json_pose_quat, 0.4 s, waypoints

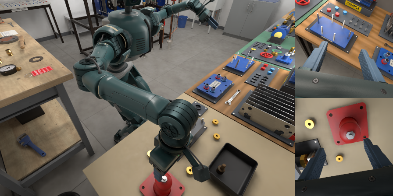R 480 -580 923, 1 0 -100, -34 -94 -1, 72. L 464 381 1047, 84 0 -55, 0 -100 -1, 60. Base. Camera 503 -777 1354, -31 67 -67, 90 43 1
{"right": {"position": [0.480, -0.580, 0.923], "rotation": [0.003, -0.985, 0.172, -0.003], "gripper": 0.072}, "left": {"position": [0.464, 0.381, 1.047], "rotation": [0.003, -0.880, 0.001, -0.476], "gripper": 0.060}, "base": [0.000, 0.000, 0.000]}

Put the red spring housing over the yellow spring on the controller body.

{"right": {"position": [0.480, -0.597, 0.898], "rotation": [0.001, -0.985, 0.172, -0.004]}}
